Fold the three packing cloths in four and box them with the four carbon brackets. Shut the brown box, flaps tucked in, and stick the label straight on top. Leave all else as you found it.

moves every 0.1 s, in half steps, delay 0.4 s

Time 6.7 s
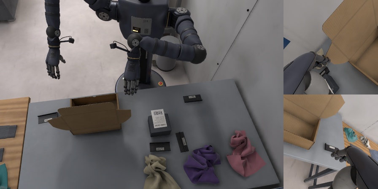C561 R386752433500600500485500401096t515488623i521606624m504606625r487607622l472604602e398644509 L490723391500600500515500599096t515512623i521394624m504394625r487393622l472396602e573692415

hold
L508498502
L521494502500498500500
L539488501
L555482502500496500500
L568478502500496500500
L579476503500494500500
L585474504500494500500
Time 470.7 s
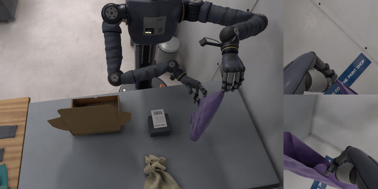C561 R576733371505521402600500505000t510565615i521545623m504580626r487581621l472583610e471734407 L585666350503574432518566573000t515456624i522449626m506456624r487454622l472451609e648673449

hold
hold
hold
hold
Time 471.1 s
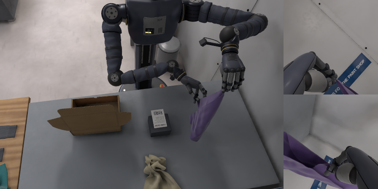C561 R576733371505521402600500505000t510565615i521545623m504580626r487581621l472583610e471734407 L585666350503574432518566573000t515456624i522449626m506456624r487454622l472451609e648673449

hold
hold
hold
hold
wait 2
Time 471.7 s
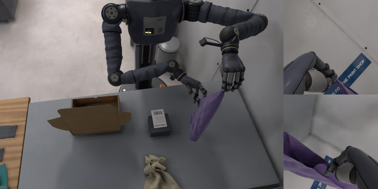C561 R576733371505521402600500505000t510565615i521545623m504580626r487581621l472583610e471734407 L585666350503574432518566573000t515456624i522449626m506456624r487454622l472451609e648673449

hold
hold
hold
hold
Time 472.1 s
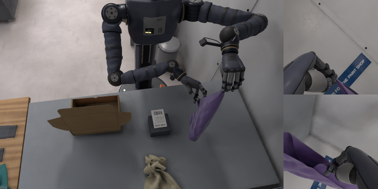C561 R576733371505521402600500505000t510565615i521545623m504580626r487581621l472583610e471734407 L585666350503574432518566573000t515456624i522449626m506456624r487454622l472451609e648673449

hold
hold
hold
hold
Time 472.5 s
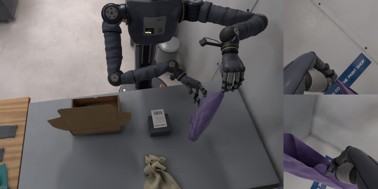C561 R576733371505521402600500505000t510565615i521545623m504580626r487581621l472583610e471734407 L585666350503574432518566573000t515456624i522449626m506456624r487454622l472451609e648673449

hold
hold
hold
hold
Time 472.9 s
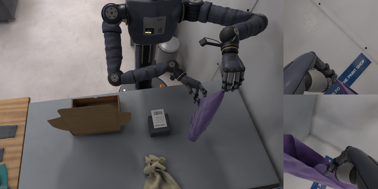C561 R576733371505521402600500505000t510566615i521545623m504580626r487581621l472583610e471734407 L585666350503574432518566573000t515456624i522449626m506456624r487454622l472451609e648673449

hold
hold
hold
hold
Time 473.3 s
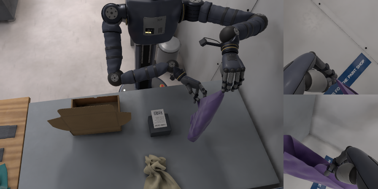C561 R576733371505521402600500505000t510566615i521545623m504580626r487581621l472583610e471734407 L585666350503574432518566573000t515456624i522449626m506456624r487454622l472451609e648673449

Rm500491500r500491500
hold
Rm500491500r500491500
Rm500490499r500493500
Rm500490499
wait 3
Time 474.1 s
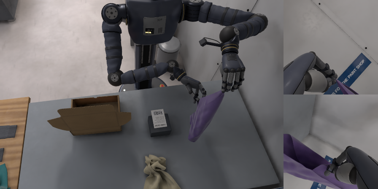C561 R576733371505521402600500505000t510565616i521544623m504575626r487573622l472583610e471734407 L585666350503574432518566573000t515456624i522449626m506456624r487454622l472451609e648673449

hold
hold
hold
hold
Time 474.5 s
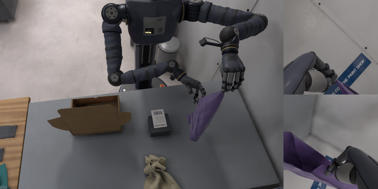C561 R576733371505521402600500505000t510564616i521544623m504572627r487568622l472583610e471734407 L585666350503574432519566573000t515456624i522449626m506456624r487454622l472451609e648673449

hold
hold
hold
hold
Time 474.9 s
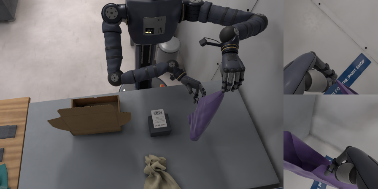C561 R576733371505521402600500505000t510564616i521544623m504572627r487568622l472583610e471734407 L585666350503574432518566573000t515456624i522449626m506456624r487454622l472451609e648673449

hold
hold
hold
hold
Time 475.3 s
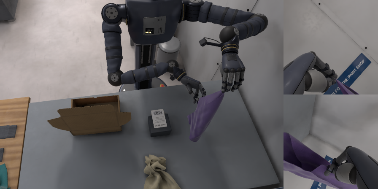C561 R576733371505521402600500505000t510564616i521544623m504572627r487568622l472583610e471734407 L585666350503574432518566573000t515456624i522449626m506456624r487454622l472451609e648673449

hold
hold
hold
hold
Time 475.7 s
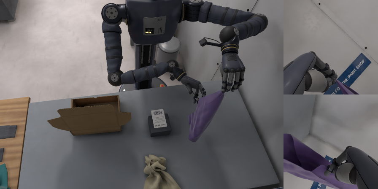C561 R576733371505521402600500505000t510564616i521544623m504572627r487568622l472583610e471734407 L585666350503574432518566573000t515456624i522449626m506456624r487454622l472451609e648673449

hold
hold
hold
hold
hold
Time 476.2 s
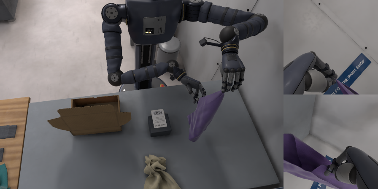C561 R576733371505521402600500505000t510564616i521544623m504572627r487568622l472583610e471734407 L585666350503574432518566573000t515456624i522449626m506456624r487454622l472451609e648673449

hold
hold
hold
hold
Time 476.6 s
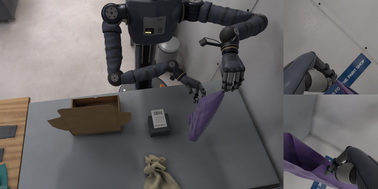C561 R576733371505521402600500505000t510564616i521544623m504572627r487568622l472583610e471734407 L585666350503574432518566573000t515456624i522449626m506456624r487454622l472451609e648673449

R496496505503498499500 L498500499500502500500
R490490511507498499500 L498500499501506498500
R485484517510496498500 L497500496503510495500
R481480524512496499500 L496500494504512493500
R477476529516494499500 L495500493504514493500
R474472530518494500500 L495500493504516493500
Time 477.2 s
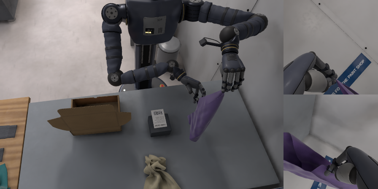C561 R575733372506521402600500506000t510564616i521544623m504572627r487568622l472583610e471734407 L585666350502574432519566573000t515456624i522449626m506456624r487454622l472451609e648673449

R474470530518494500500 L495502493504518491500
R473468532516494499500 L495504493506516492500
R473470532516494499500 L495504493506516492500
R474468530519494498500e486480489 L495506493504516493500
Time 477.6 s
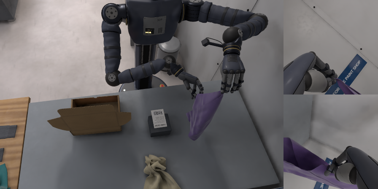C561 R572729377509530405600498509000t510564616i521544623m504572627r487568622l472583610e468733406 L584667348500575434528563572000t515456624i522449626m506456624r487454622l472451609e648673449

R475468528519496498500e488478488 L495506493504516493500
R475468528516496499500 L497508492504516491500
R475466528516494499500 L497510492506516492500
R475464528516494499500 L496512494505516494500
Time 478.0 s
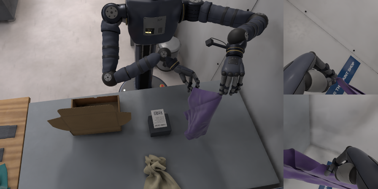C561 R566723383514541410599496514000t510564616i521544623m504572627r487568622l472583610e464730404 L583668347497578437540558570000t515456624i522449626m506456624r487454622l472451609e647672448

R474466525518494500500 L495512493504516493500
R475464523518494500500 L495514493504516493500
R475462523519494498500 L493516492504516491500
R475462523519494498500 L494518490504518491500
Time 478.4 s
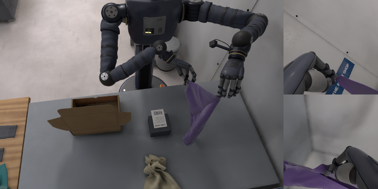C561 R561717390518552417598493517000t510564616i521544623m504572627r487568622l472583610e461726402 L582669345494580441552553567000t515456624i522449626m506456624r487454622l472451609e646671447

R476464522519494498500 L495522491504518491500
R476466517518494500500 L495526491506518492500e491504487
R478468514518494500500 L495528493506518492500
R479470512521494499500 L493528492504518491500
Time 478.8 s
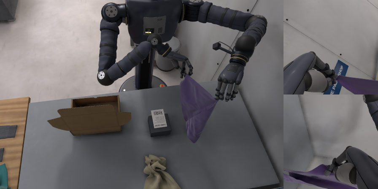C561 R556709395523562425597489521000t510564616i521544623m504572627r487568622l472583610e460722400 L581673344492582444563548561000t515456624i522449626m506456624r487454622l472451609e645672445

R480474508521494499500 L493532492504518491500i497518491
R481476506519494498500 L494534490504518491500t500502500i499498500m498494501r500496500l500496500
R483480503519492498500 L494538490506518492500i499499500
R484484501519492498500 L495540491506516492500t501492497i498505498m499497500
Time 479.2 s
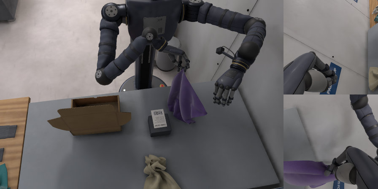C561 R551702400527571435596486523000t510564616i521544623m504572627r487568622l472583610e458718398 L580678342490585448573541554000t515456624i522452625m506455624r487454622l472451609e643674442

R487490500516494499500 L495536493504514491500t502481492i499513495m499501499
R488492501513496500500 L496534494504514493500t501489495i499509496m499500500
R491494500512496499500 L497526496503510495500t500500499i500504499m499497502
R494496499509498500500 L496518498502508496500t500502500i499502499
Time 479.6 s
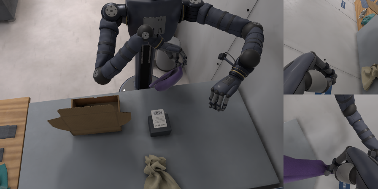C561 R547698402531580448595481526000t510564616i521544623m504572627r487568622l472583610e456716398 L578685340489587453582535545000t515456623i522448626m505453624r487451622l472449609e640677437

L498508499501504498500
hold
Lt500500499
Li500499500
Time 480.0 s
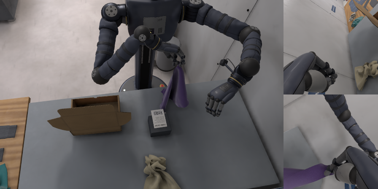C561 R545696402533584458593477528000t510564616i521544623m504572627r487568622l472583610e454716398 L577693339489589456588529537000t514454622i522447626m503453624r487450622l472447609e638680434

Li500499500
Lt501497499
Lt501497499
hold
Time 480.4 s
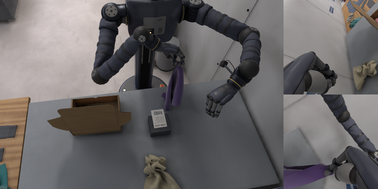C561 R544696402533585459593477527000t510564616i521544623m504572627r487568622l472583610e454716398 L577694339489590457589528536000t514457623i522450625m503451625r487450622l472447609e637681434

hold
hold
Lt501498499
Lm500501499
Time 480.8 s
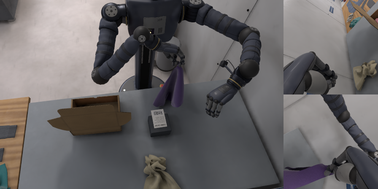C561 R545696402533585459593477527000t510564616i521544623m504572627r487568622l472583610e454716398 L577694339489590457589528536000t513458623i522451625m503450625r487450622l472447609e637681434

Li501498500
hold
Lm501501500
hold
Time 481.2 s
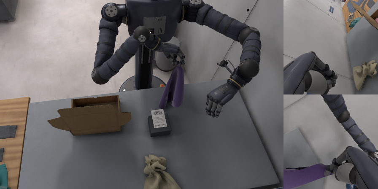C561 R545696402533585459593477527000t510564616i521544623m504572627r487568622l472583610e454716398 L577694339489590457589528536000t513458623i522451625m503450625r487450622l472447609e637681434

hold
hold
hold
Lt500498499
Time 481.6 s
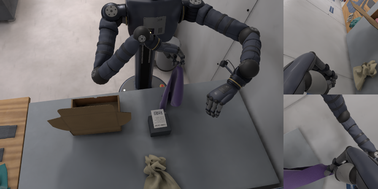C561 R545696402533585459593477527000t510564616i521544623m504572627r487568622l472583610e454716398 L577694339489590457589528536000t513458622i522451625m503450625r487450622l472447609e637681434

hold
hold
hold
hold
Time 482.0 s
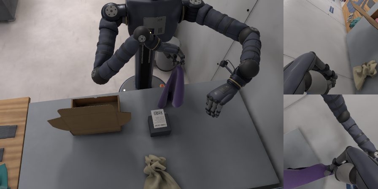C561 R545696402533585459593477527000t510564616i521544623m504572627r487568622l472583610e454716398 L577694339489590457589528536000t514458623i522451625m504450625r487450622l472447609e637681434

hold
hold
hold
hold
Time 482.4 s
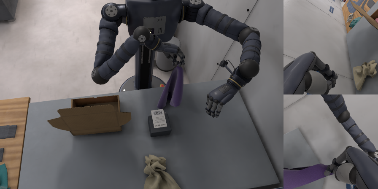C561 R545696402533585459593477527000t510564616i521544623m504572627r487568622l472583610e454716398 L577694339489590457589528536000t513459622i522451625m504451625r487450622l472447609e637681434

hold
hold
hold
hold
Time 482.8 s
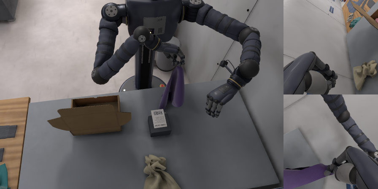C561 R545696402533585459593477527000t510564616i521544623m504572627r487568622l472583610e454716398 L577694339489590457589528536000t513459622i522451625m504451625r487450622l472447609e637681434

hold
hold
hold
hold
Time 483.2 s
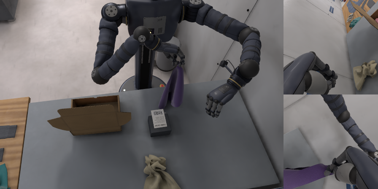C561 R545696402533585459593477527000t510564616i521544623m504572627r487568622l472583610e454716398 L577694339489590457589528536000t513459622i522451625m504451625r487450622l472447609e637681434

hold
hold
hold
Lt501497500
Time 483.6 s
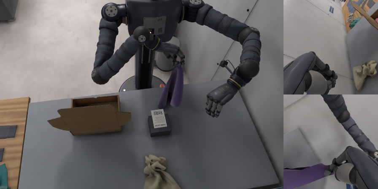C561 R545696402533585459593477527000t510564616i521544623m504572627r487568622l472583610e454716398 L577694339489590457589528536000t513459622i522451625m504451625r487450622l472447609e637681434

hold
hold
hold
hold
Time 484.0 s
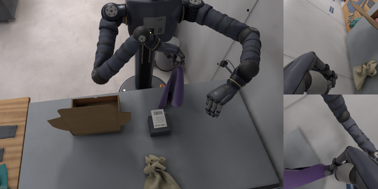C561 R545696402533585459593477527000t510564616i521544623m504572627r487568622l472583610e454716398 L577694339489590457589528536000t513459622i522451625m504451625r487450622l472447609e637681434

hold
hold
hold
Lt500498499
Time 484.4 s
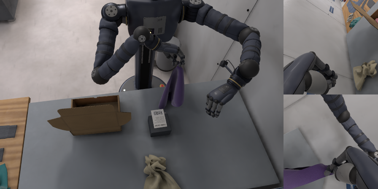C561 R545696402533585459593477527000t510564616i521544623m504572627r487568622l472583610e454716398 L577694339489590457589528536000t514458623i522451625m504450625r487450622l472447609e637681434

hold
hold
hold
hold
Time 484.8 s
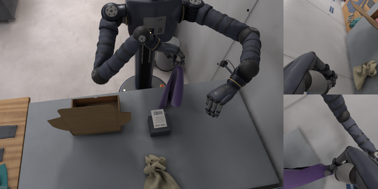C561 R545696402533585459593477527000t510564616i521544623m504572627r487568622l472583610e454716398 L577694339489590457589528536000t514458623i522451625m504450625r487450622l472447609e637681434

hold
hold
hold
hold
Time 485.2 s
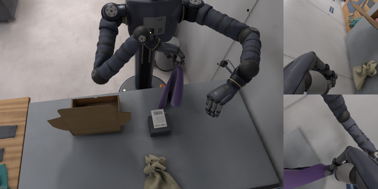C561 R545696402533585459593477527000t510564616i521544623m504572627r487568622l472583610e454716398 L577694339489590457589528536000t513458623i522451625m504450625r487450622l472447609e637681434

hold
hold
hold
hold
